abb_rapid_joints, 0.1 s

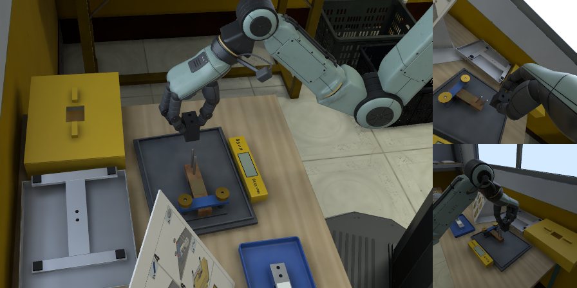R joints -12 15 116 9 -95 -12, 592 161 163, 0 0 -100, 89 46 0, 23, tips 20 34 148, 31 77 150, 8 77 150, -14 51 67. Torso joints 668. Base. Camera 444 925 951, 8 -67 -74, -98 -20 8
MoveAbsJ [-11.9,14.6,116.3,9.4,-95.1,-11.8], vmax, fine, tool0;
g_MoveTo 23.4;
Set_thumb [19.7,34.4,148.4];
Set_index [31.0,76.8,149.7];
Set_middle [8.4,77.0,149.8];
Set_ring [-14.1,51.3,67.2];
Set_torso [667.7];
Set_base [0.0,0.0,0.0];

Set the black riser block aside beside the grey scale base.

MoveAbsJ [-6.9,13.9,112.1,12.2,-91.0,-16.5], vmax, fine, tool0;
g_MoveTo 8.8;
Set_thumb [23.7,70.9,133.8];
Set_index [28.2,58.5,143.4];
Set_middle [7.0,58.8,142.1];
Set_ring [-13.7,50.9,67.3];
